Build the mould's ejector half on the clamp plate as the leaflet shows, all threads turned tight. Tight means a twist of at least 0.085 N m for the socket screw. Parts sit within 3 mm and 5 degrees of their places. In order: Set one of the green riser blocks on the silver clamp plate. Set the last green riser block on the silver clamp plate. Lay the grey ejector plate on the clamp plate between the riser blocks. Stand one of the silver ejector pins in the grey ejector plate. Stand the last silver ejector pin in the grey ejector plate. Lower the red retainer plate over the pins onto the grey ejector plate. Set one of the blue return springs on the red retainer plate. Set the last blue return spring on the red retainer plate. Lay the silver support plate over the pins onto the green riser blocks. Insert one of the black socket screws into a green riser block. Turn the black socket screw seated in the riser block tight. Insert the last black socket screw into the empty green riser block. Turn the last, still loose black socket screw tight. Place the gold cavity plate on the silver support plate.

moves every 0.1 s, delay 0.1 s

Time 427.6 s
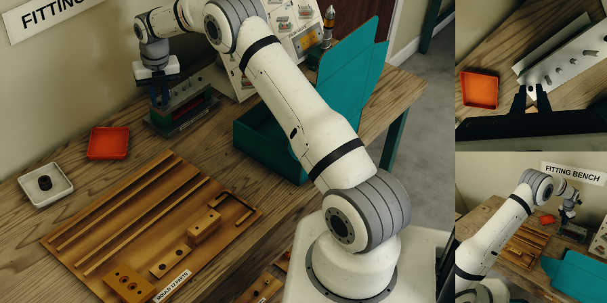C544 R459746544500600500588500548017e507641479

R501500500501447500500
R500499500501446500500
R500499500500446499500
R500500500500446499500
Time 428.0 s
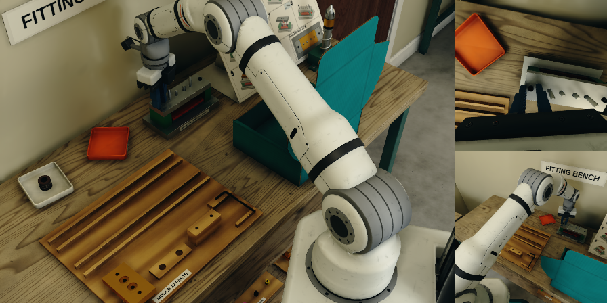C544 R459746544500600500526500597017e507641479

R500500500500446500500
R500500499500447500500
R500500500501447500500
R500500500501446500500
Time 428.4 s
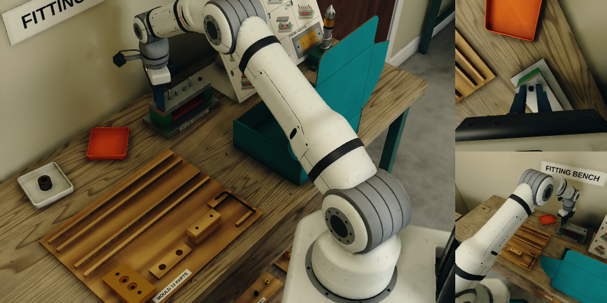C544 R459746544500600500457500590017e507641479

R500499500500446500500
R501499500500447500500
R501500500500447500500
R500500500500446500500
